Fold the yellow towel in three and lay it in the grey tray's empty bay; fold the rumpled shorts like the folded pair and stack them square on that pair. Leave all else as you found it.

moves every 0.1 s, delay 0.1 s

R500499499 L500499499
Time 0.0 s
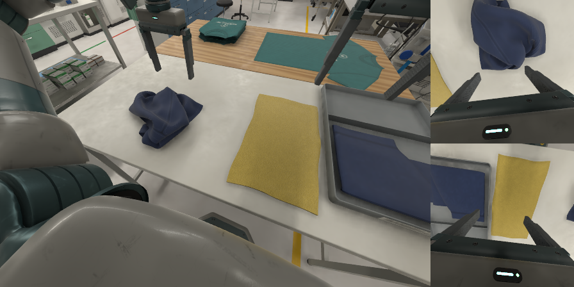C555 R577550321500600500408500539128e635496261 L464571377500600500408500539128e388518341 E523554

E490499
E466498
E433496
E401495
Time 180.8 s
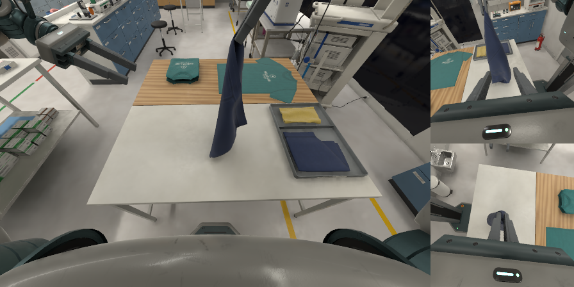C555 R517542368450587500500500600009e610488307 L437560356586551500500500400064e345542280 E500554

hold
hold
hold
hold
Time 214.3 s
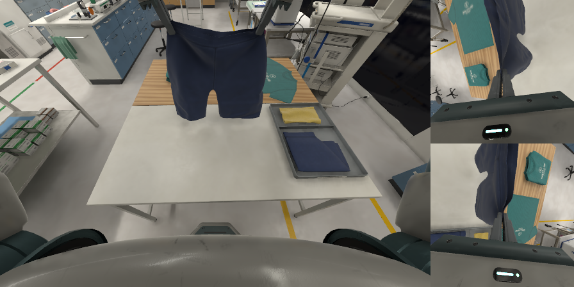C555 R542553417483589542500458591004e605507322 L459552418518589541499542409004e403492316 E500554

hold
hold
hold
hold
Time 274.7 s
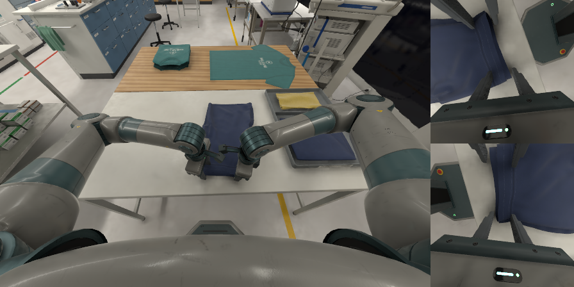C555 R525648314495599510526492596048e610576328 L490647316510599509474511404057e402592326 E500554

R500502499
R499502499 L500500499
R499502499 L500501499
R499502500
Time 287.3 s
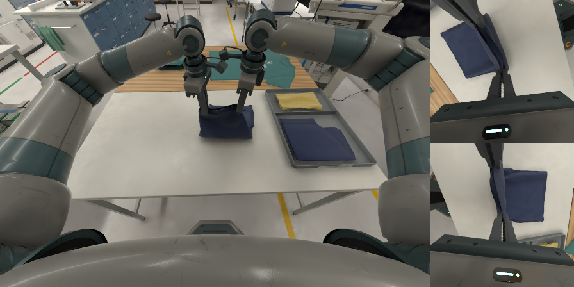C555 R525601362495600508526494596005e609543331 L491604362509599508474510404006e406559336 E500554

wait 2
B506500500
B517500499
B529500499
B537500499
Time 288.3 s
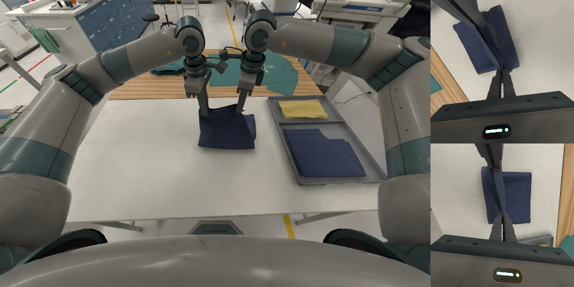C555 R525601361495600507526494596005e609543328 L491604361509599507474509404006e406559333 E500554

B508500499
hold
hold
hold
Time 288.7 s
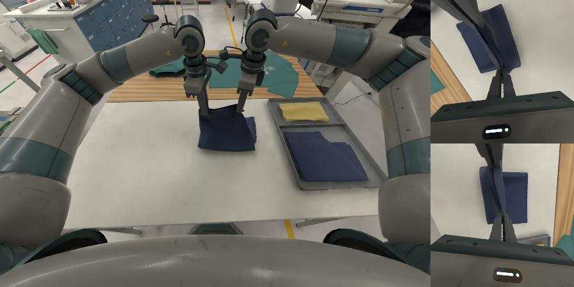C555 R525600361495600508526493596005e609543331 L491603361509599508474510404006e406559336 E500554

hold
hold
hold
hold
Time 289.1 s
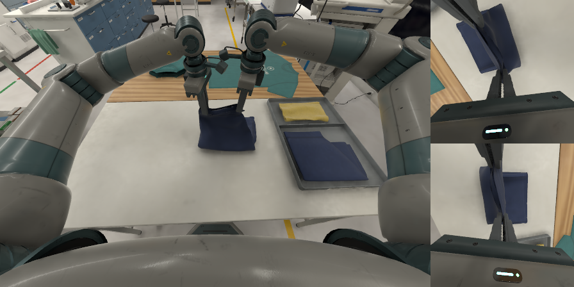C555 R525601362495600508526494596005e609543331 L491604362509599507474509404006e406559336 E500554

hold
R500499499
L500500500
R499501502 L499501502
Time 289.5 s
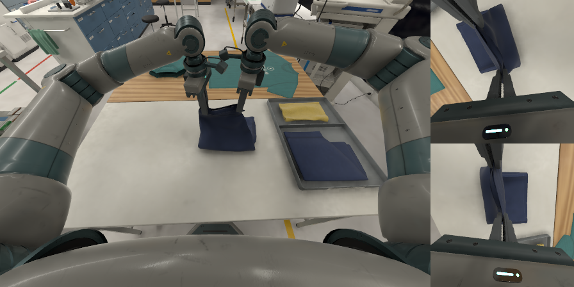C555 R525601362495600508526494596005e609543331 L491604362509599508474510404006e406559336 E500554

R499502505 L499502504
R498505510499500501500 L498504509499500500500
R498508516 L498507514498500501500
R498512522498499501500 L498511520497500501500
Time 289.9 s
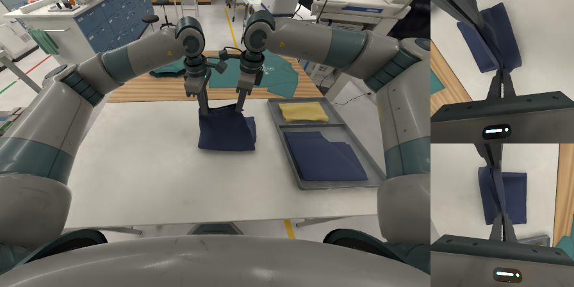C555 R525603365495600507526495596005e608544332 L490605365509599506474508404006e406560336 E500554

R499517527498499501500 L498515524
R499520528498499501500 L498518526498500501500
R500523528498500501500 L499521525
R500525527 L499523524499500501500
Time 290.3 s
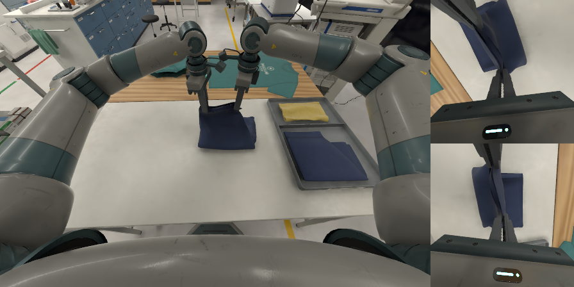C555 R524609374494600503525499597005e604549333 L490611373508600503474505404006e409562337 E500554

R500526527 L500524524499500500500
R500527526499500500500 L500525525499499500500
R500527526 L500525525499500500500
R500527527499500500500 L499526524499500501500
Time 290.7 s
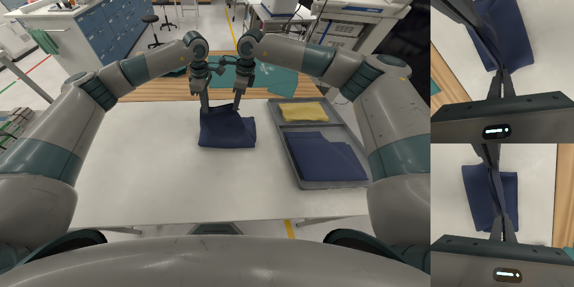C555 R524619384493600501525500597005e599554335 L490620382508600501475503403006e413566337 E500554

R500527527499500501500 L499525524499500501500
R500526526 L499525525
R500526526499500501500 L500524525499500500500
R500526526 L500525525499500500500
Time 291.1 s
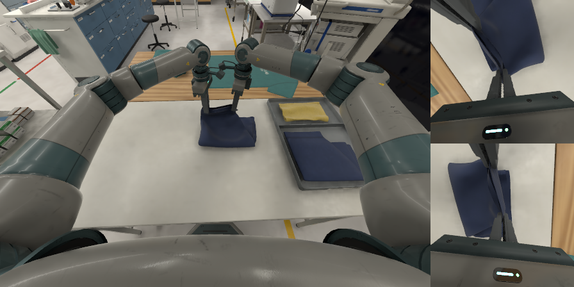C555 R524627392493600499525502597005e595558337 L490628390507600499474501403006e417568338 E500554

R500526527499500500500 L500525525499500501500
R500527526499500500500 L499526526499500501500
R500526526 L500525526
R500523523500500500500 L499523523499500500500
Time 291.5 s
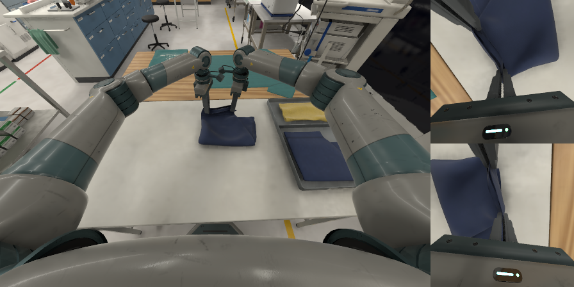C555 R524638403492600497525505597005e584564339 L490638400506600497474498403006e427571339 E500554

R500520520500500500500 L499520519
R500514515 L499515514
R500509510500501500500 L499510509
R500505505 L499505505
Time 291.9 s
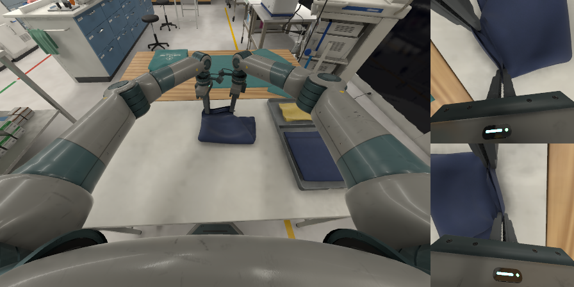C555 R524644408492600496525506597005e578567340 L490644405507600496474498403006e433573340 E500554

L500502501500500501500
hold
hold
L499499499
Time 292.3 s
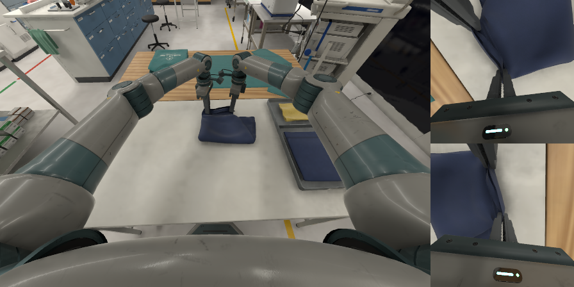C555 R524645410492600496526506597005e576568340 L490645407506600496475497403006e436573340 E500554

hold
R500498499500500500511 L499499499500500500510
R500498500 L499499500
R500498502500500500522 L500499502501500500521
R499499504 L500499505
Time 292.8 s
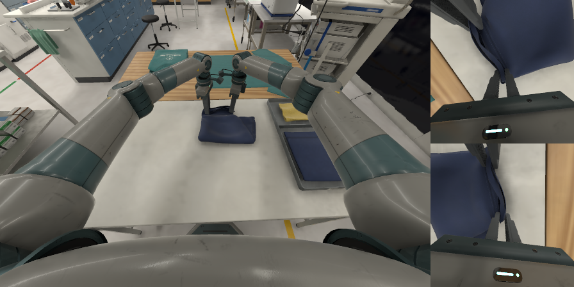C555 R524645410492600496526506596029e575567340 L490645407506600496475497403029e437573340 E500554

R499499507501500500500 L500499507502500500500
R500499509502500500500 L499499509502500500500
R500499511503500500500 L500498511503500500500
R500498512504500500500 L500498512504500500500
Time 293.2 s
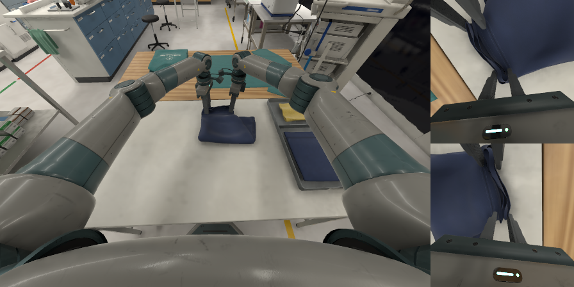C555 R524645412492600497526505597031e572567341 L490645409506600497475499403030e438572340 E500554

R500498513505500500500 L500498513504500500500
R500498513505500500500 L499498513505500500500
R500498513505500500500 L500498513505500500500
R500497512505500500500 L500497512505500500500
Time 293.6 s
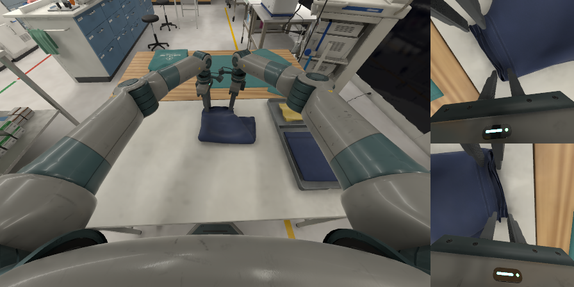C555 R524645417492600502526501597031e570567341 L490645414506600501475503403030e441571340 E500554

R500496511505500500500 L500496511505500500500
R500494510505500500500 L500494510505500500500
R500492507504500500500 L499491508504500500500
R500489504504500499500 L499488504503500499500
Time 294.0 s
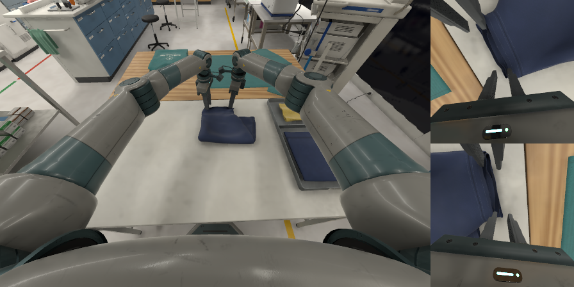C555 R524644422492599507526495597031e569566341 L490644419506600507475509404030e442570340 E500554

R501484500503500498503 L499484500503500498504
R502477497503500497500 L498478497503500497500
R503473493504499497505 L497474494503500497506
R504473488504499497500 L497474490503499497500
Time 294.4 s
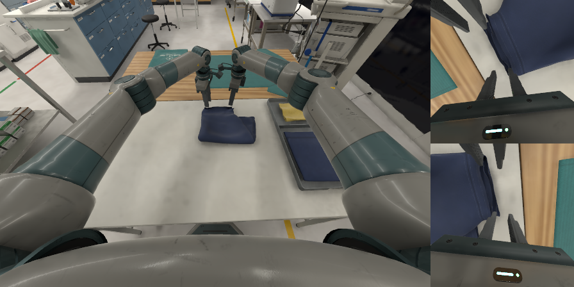C555 R524638423494599511525491596038e573562341 L489638420508599511475513404038e436568340 E500554

R505479487503498497500 L498479489502498498500
R504487490 L499487491
hold
hold
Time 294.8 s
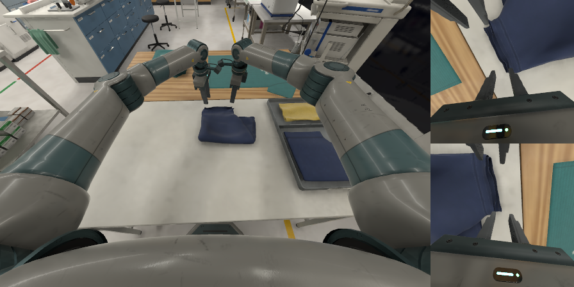C555 R526632420497599515523486596038e579559341 L489632417510599514477516404038e430566341 E500554

hold
hold
R499498498
hold
R499498498
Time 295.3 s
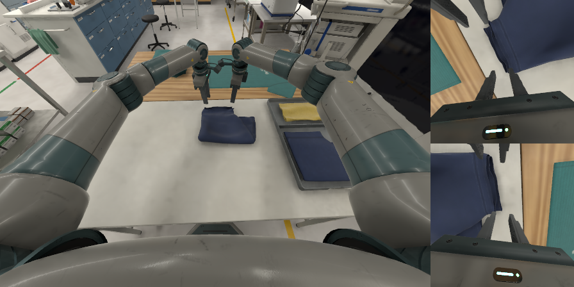C555 R526632419497599514523487596038e579559341 L489632417510599513477515404038e430566340 E500554

R499498498
hold
hold
hold
R504494486501499500504 L499493486500499500504
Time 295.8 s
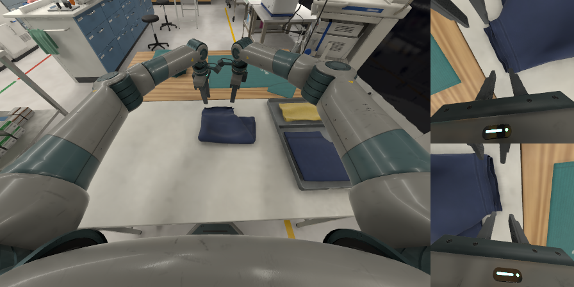C555 R526632419497599514523487596038e579559341 L489632417510599513477515404038e430566340 E500554

R508490473501498500508 L499488474500497500508
R513487460501497500500 L498486462500496500500
R514487452501496499505 L499486455500496500504
R514490448500496499500 L499490452500496501500e472506493
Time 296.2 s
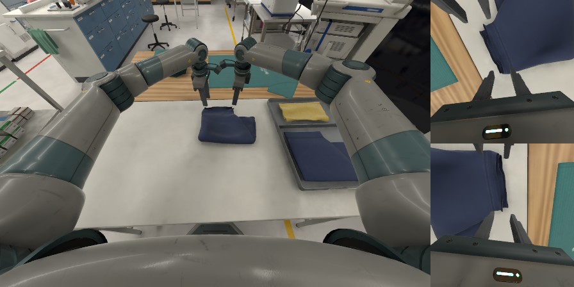C555 R528629411496599516521485597051e588558339 L489629409509599514480516403050e423566339 E500554

R513493447500496499500 L499493452500496501500
R512496449500496499500 L498496453500496500500
R511498452500496500500 L498497455499496500500
R509500453499496500500 L498499457499496500500
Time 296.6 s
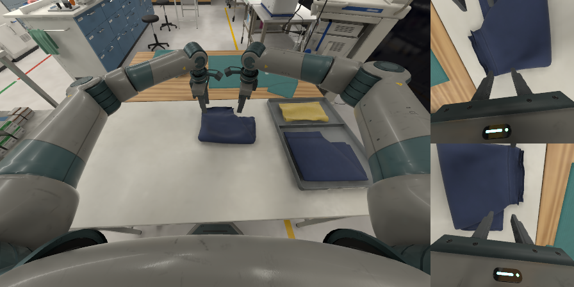C555 R533627392497598517515483597051e606556333 L488627391508599515485516402050e411568336 E500554

R508502454499497500500 L499501458499497500503
R508504455499497500500 L499504458499497500500
R508506455499497500500e521502488 L499506458499497500500
R508508455499496500500 L499508458499497500500
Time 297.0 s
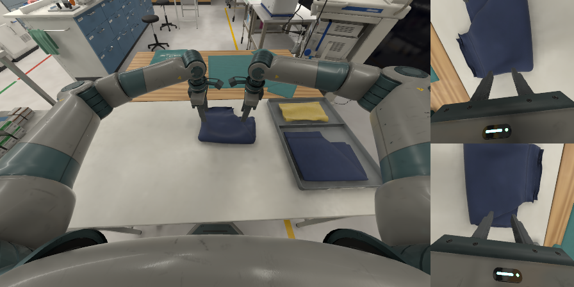C555 R536627379496598517512483598051e613557329 L488628379507599515488516402053e406570335 E500554

R507509455 L499509459499497500500
R506510460499497500500 L499509463500497500500
R505509466 L499509469500497500500
R503507475499498500500 L499507476
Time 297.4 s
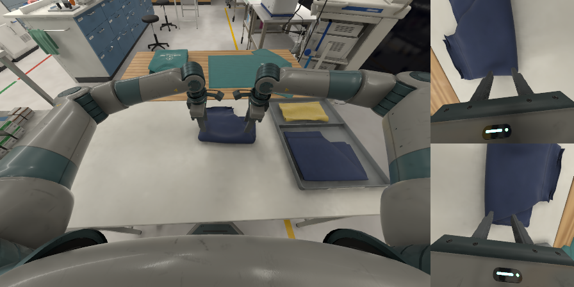C555 R538631365495598517508484598051e620558325 L488630366507599516492516402053e402573333 E500554

R502505482 L499506483
R501503489 L499503490
hold
hold
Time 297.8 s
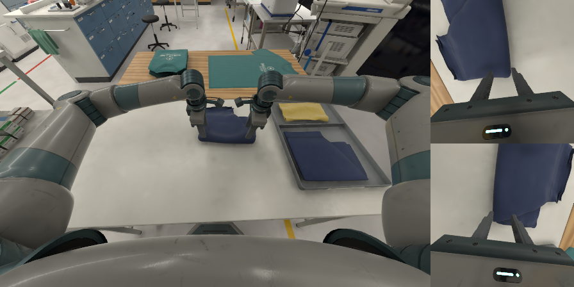C555 R539632359495599516507484599051e623559323 L487633361506599516493516402053e401575332 E500554

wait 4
R500500500
L500499499
hold
hold
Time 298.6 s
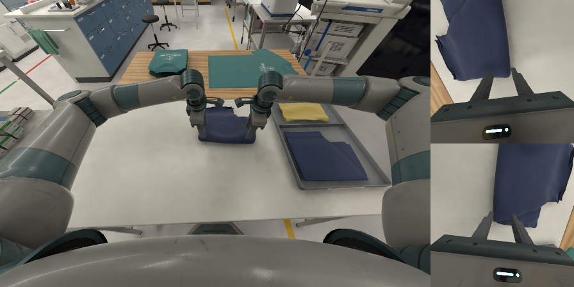C555 R539633359495599516507485599051e623559323 L487633361506599515493516401053e401575332 E500554

R499501498 L500501498
R499503498501499499500 L500503497
R499506497502499499500 L500507496501500500500
R499510496503500499500 L500511496502499500500
R499514495503500500500 L499515496503499500500
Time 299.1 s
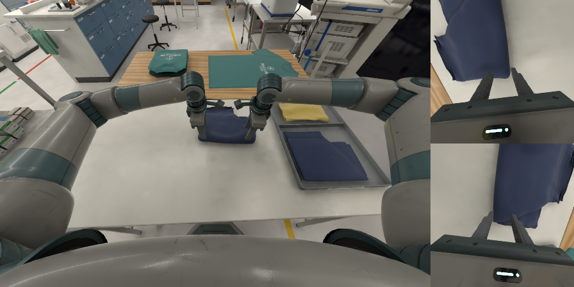C555 R539635358496598517506483598051e623561323 L488635360506598516493517402053e401577331 E500554

R499518496504500500500 L499519496504499499500
R499520497 L499521498
R499521498 L499521499502500500500
R500519500e496508501 L500519499
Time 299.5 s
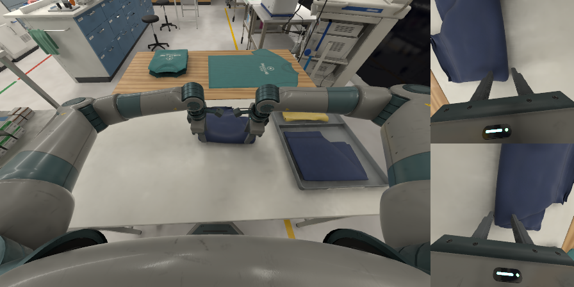C555 R539642358496598521506480598051e623565322 L487642360507598520494520402053e400581330 E500554

R500516500e496507501 L500516500
R500512500 L500512500
R500508499 L500508500
hold
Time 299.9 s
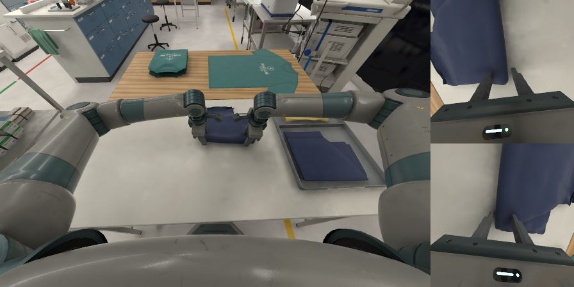C555 R539647358496598521506480598051e622567322 L487647360506598520494520402053e400584329 E500554

hold
L500500499
R499499499
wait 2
R499500500
R500501500 L499500499
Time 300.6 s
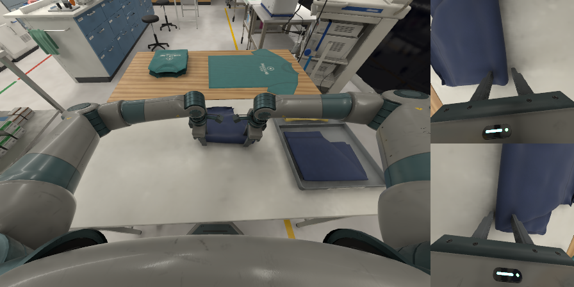C555 R539647358496598521506480598051e622568322 L488647360506598520494520402053e401584329 E500554

R500502500 L499501500
R500502500
R499502500
R499502500 L500500499
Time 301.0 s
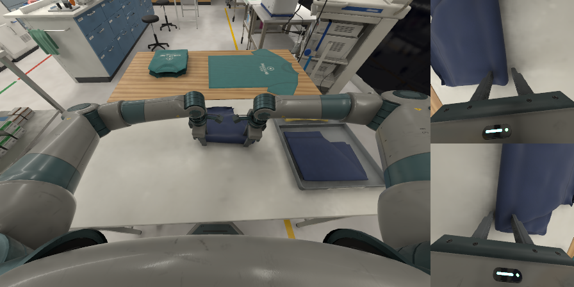C555 R539648358496598521506480598051e622568322 L487648360506598520494520402053e400584329 E500554

R499502499 L500501499
R500502499
hold
hold
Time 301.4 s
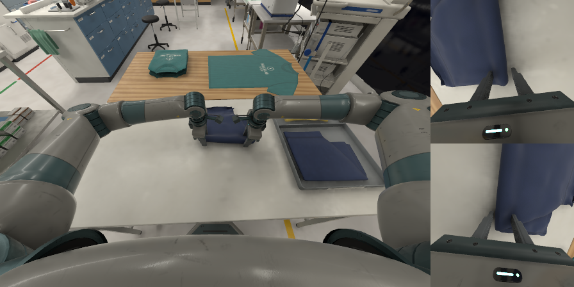C555 R539648359496598521506480598051e622568322 L488648360506598520494520402053e401585329 E500554

hold
R500502499501500500500
hold
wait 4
R500502499500500500496 L500500500500500500494
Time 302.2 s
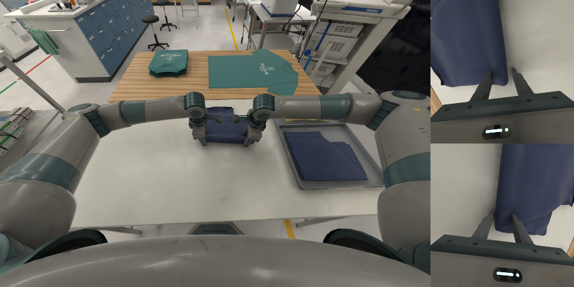C555 R539648359496598521506479598051e622568322 L488648360506598520494520402053e401585329 E500554

R500502500
R500501501501500500494 L500500501500500500494
L500500501
R499500501501500500490 L500500502500500500490
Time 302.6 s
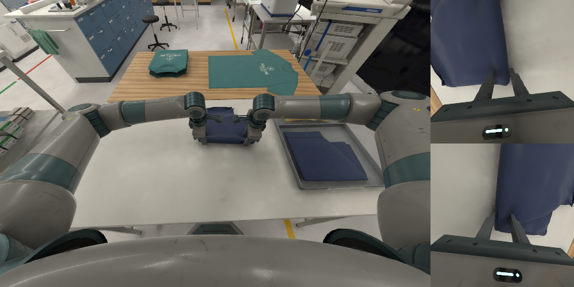C555 R539649359496598521506480598041e622568322 L488648361506598520494520402041e401585329 E500554

R499501502500500500490 L500500502500500500490
R500500501500500500497 L499500502500500500497
R500500501 L499500502
R500501501500500500493 L499501502500500500493
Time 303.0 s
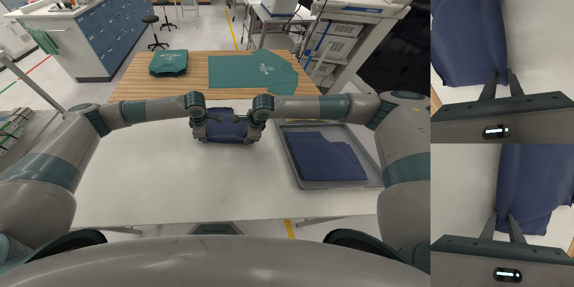C555 R539649359496598521506479598029e622569322 L488648361506598520494520402029e401585329 E500554

R500501502 L499501502
L500501502
R500501501
hold
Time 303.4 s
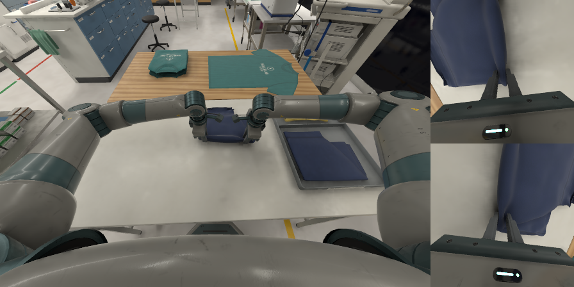C555 R539649360496598521506479598023e622569323 L488648363507598520494520402023e401585329 E500554

L499501500
hold
hold
R500501500500500500490 L499501500500500500490
R500501500500500500490 L499501500500500500490
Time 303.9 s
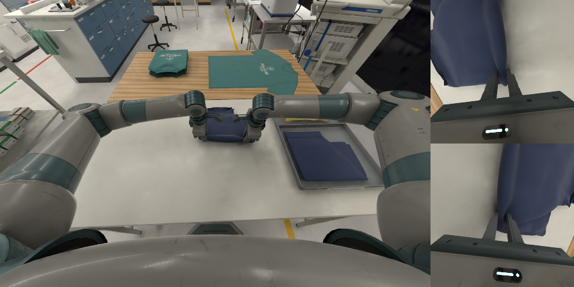C555 R539649360496598521506479598020e622569323 L488648363507598520494521402018e401584329 E500554

R500502499500500500492 L499502499500500500492
R500502499500500500493 L499502499500500500492
R501504498499500499495 L499502499500500500493
R501504498499500499495 L499502499499500500493
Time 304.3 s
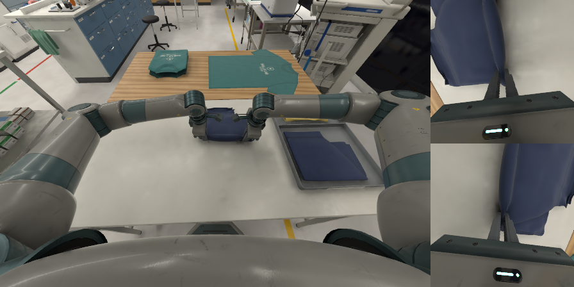C555 R539648361496597522506478597009e622568323 L488648363507598521494521402013e401584329 E500554

R501504498499500500495 L499503499499500501494
hold
hold
hold
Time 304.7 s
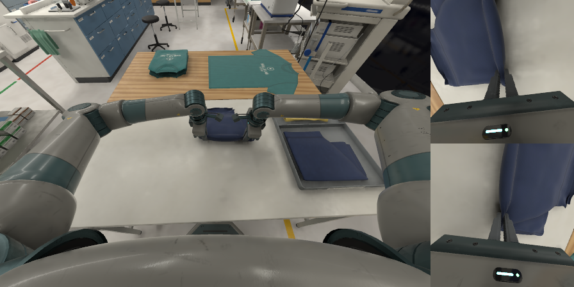C555 R539648361496597522506478597008e622568323 L488648363507598520494521402013e401584330 E500554

L499502499500500500500
hold
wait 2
R501502499 L499499501
R501498502 L499495503
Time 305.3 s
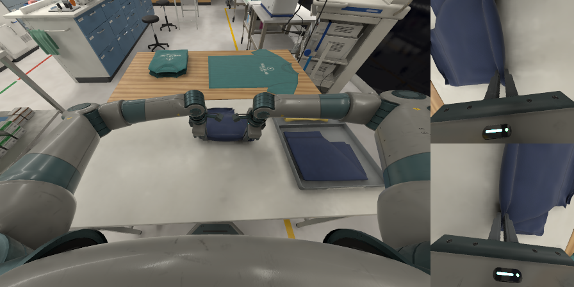C555 R539648361496597522506478597008e622568323 L488648363507598521494521402013e401584329 E500554

R501491506 L499489508499499501500
R501483511499500499500 L499482512
R501474517499499499500 L499474517500498501500
R500467521 L500468520
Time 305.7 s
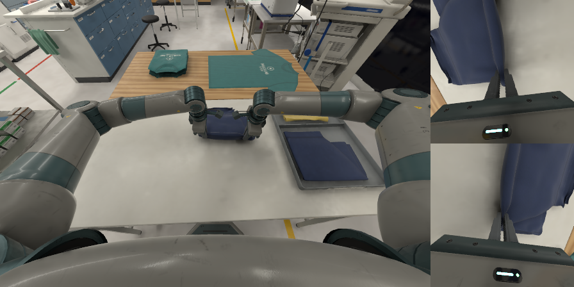C555 R539644363496598521506480598007e621565323 L487644366506598520494520402012e402581331 E500554

R500464524 L500465522501498500500
R500463526500499499500 L499465524
R499464527500498499500 L499466525500498500500
R499465527 L499467525500498500500
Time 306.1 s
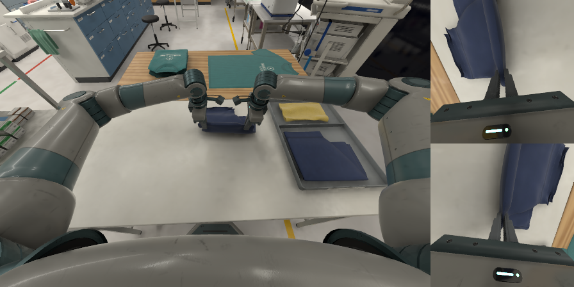C555 R539633371496598520504480598007e619558326 L487633374506598520496520402012e404573333 E500554

R499465527500498500500 L499467525500498500500
R500465526 L499467524
R499463526501498500500e489479507 L499466523500498500500e507487504
R499463526501498500500 L499465523e512479507
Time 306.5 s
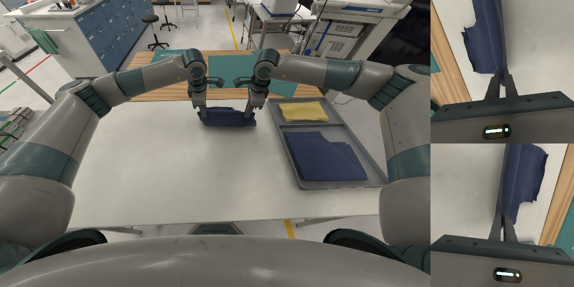C555 R539621381496598519502481598007e616552328 L487622382505598520498520402012e407567335 E500554

R499463525500498500500 L499466522500498500500
R499463525 L499465522
R499462524500498500500 L499465521500498500500
R500461524 L499464521
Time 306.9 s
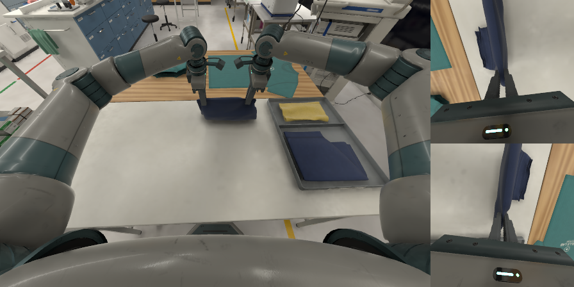C555 R538610389495598519500481598007e613547329 L487612389505598519500519402012e410561337 E500554

R499461522500498500500 L499463519500498500500
R499461521 L499462517
R499460519500498499500 L499461516500498501500
R499459518500498499500 L499460515499498500500
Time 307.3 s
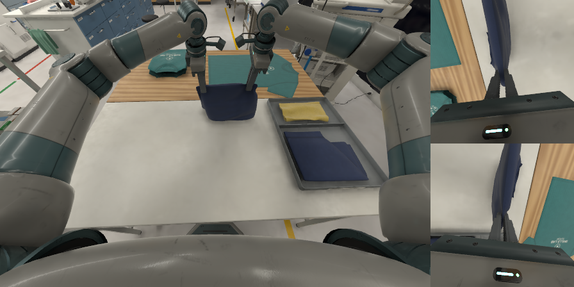C555 R538596398495598518498482598007e606539332 L487598397505598519502519402012e415551339 E500554

R499458516499498499500 L499459513499498500500
R499459515499498500500 L499459512499498500500
R499462512500498500500 L499462509500498501500
R499467510 L499468507500498501500
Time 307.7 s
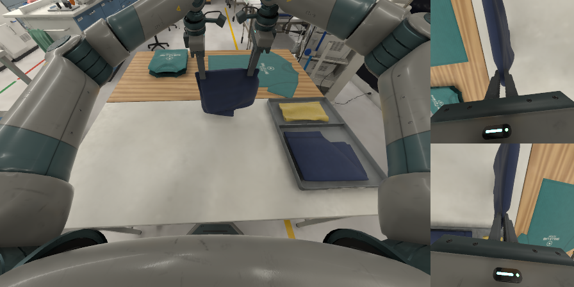C555 R538583404495599516496484599007e600532333 L487585402505598517504517402012e421542340 E500554

R500475506 L499475505
R500483504500499500500 L499482503500499500500
R500490501
R500495500
